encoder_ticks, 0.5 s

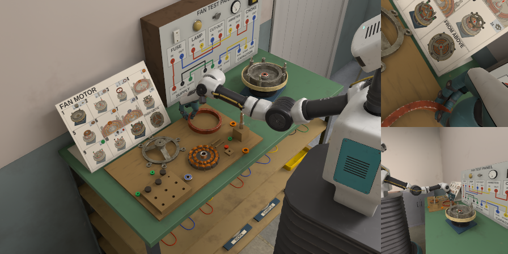R joints 54 -6 46 7 -62 -18, 703 -139 39, 0 0 -100, 94 34 0, 3, tips 15 37 123, 25 55 125, 5 55 124, -10 42 56, -22 41 51. Torso joints 344. Base. Camera -77 830 1098, 46 -58 -67, -80 -60 -4
2663,1983,2572,2125,1339,1845,3,15,37,123,25,55,125,5,55,124,-10,42,56,-22,41,51,344,0,0,2048

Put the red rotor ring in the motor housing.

2558,1991,2856,2163,1278,1843,0,21,76,100,20,36,115,4,38,114,-10,42,56,-21,41,51,345,0,0,2048
